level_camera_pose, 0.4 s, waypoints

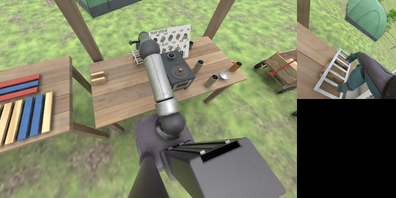R -85 668 834, 0 100 0, -34 0 94, 86, tips 15 -4 124, 24 98 125, 6 98 126, -10 40 66, -22 40 59. Base. Camera 802, 0 90 44, 100 0 0
R479667458500600500466500594086t500500500i500500500m500500500r500500500l500500500 B500500500

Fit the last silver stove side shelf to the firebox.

R478684458t500499500i500501500
